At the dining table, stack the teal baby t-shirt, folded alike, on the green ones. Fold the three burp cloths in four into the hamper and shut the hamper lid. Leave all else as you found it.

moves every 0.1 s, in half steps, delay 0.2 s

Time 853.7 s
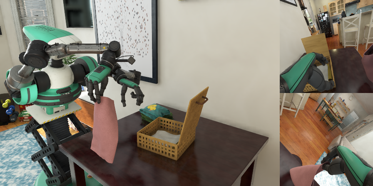C518 R456576459484599498446490416000t514539625i525549625m507552626r490543556l478541551e392532487 L489596500502588453409521537060t515491624i524416625m506416625r490460566l479461560e490592608

R498500500
hold
hold
hold
hold
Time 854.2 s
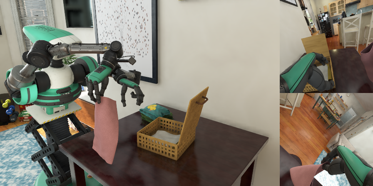C518 R457576458484599499441490420000t514539625i525549625m507552626r490543556l478541551e395533490 L489595500502588453409521536060t515491624i524416625m506416625r490460566l479461560e490593608

hold
R498500502
hold
hold
hold
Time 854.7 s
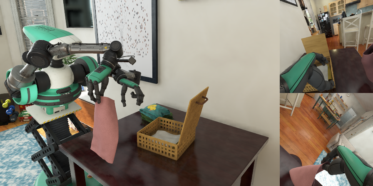C518 R457575459484599499441490420000t514539625i525549625m507552626r490543556l478541551e394532490 L489595500502588453409521536060t515491624i524416625m506416625r490460566l479461560e490593608

hold
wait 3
L496494499498500500500
L492486497494498501500
L489480494491498504500
L489476492491500506500
